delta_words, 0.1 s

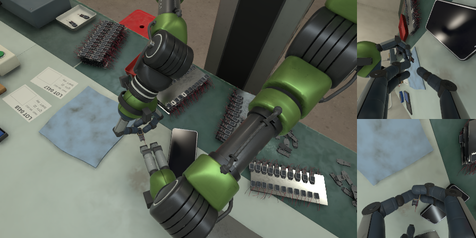R -55 558 321, -3 100 -1, 81 3 58, 1, tips 0 -11 130, 12 1 127, -12 13 132. L -19 533 234, -31 47 83, 16 88 -44, 12, tips 0 9 145, 12 -20 147, -12 -20 147. Camera 621, 7 84 54, 100 -9 0

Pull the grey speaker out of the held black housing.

R right 0 close 1t500508496i500500499m500486491 L left 5 down 20 away 15 tipaway 1 open 1t500500500i500500500m500500500
